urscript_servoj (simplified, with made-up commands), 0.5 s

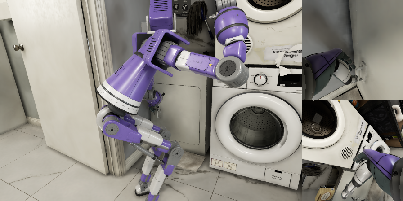R joints 96 65 -1 132 -72 78 -60, 395 -135 1133, 1 98 -18, 89 -10 -45, 96, tips 15 -12 123, 21 106 124, 4 106 125, -13 107 122. L joints 33 3 57 69 -36 -38 103, 249 602 409, 38 27 -89, 59 -81 0, 23, tips 15 -27 124, 21 -65 125, 4 -65 125, -12 -65 122. Torso joints 245. Camera -234 -1088 1140, 24 91 -34, 96 -27 -7
right: servoj([1.6670, 1.1291, -0.0202, 2.2971, -1.2526, 1.3619, -1.0517])
right: rq_move(0)
right: set_thumb([0.015, -0.012, 0.123])
right: set_index([0.021, 0.106, 0.124])
right: set_middle([0.004, 0.106, 0.125])
right: set_ring([-0.013, 0.107, 0.122])
left: servoj([0.5796, 0.0536, 0.9884, 1.2082, -0.6319, -0.6690, 1.7985])
left: rq_move(194)
left: set_thumb([0.015, -0.027, 0.124])
left: set_index([0.021, -0.065, 0.125])
left: set_middle([0.004, -0.065, 0.125])
left: set_ring([-0.012, -0.065, 0.122])
set_torso([0.245])

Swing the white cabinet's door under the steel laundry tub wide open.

left: servoj([0.6922, 0.1543, 1.0125, 0.8844, -0.8492, -0.5294, 1.9985])
left: rq_move(232)
left: set_thumb([0.015, -0.034, 0.124])
left: set_index([0.021, -0.057, 0.125])
left: set_middle([0.004, -0.057, 0.125])
left: set_ring([-0.012, -0.055, 0.122])
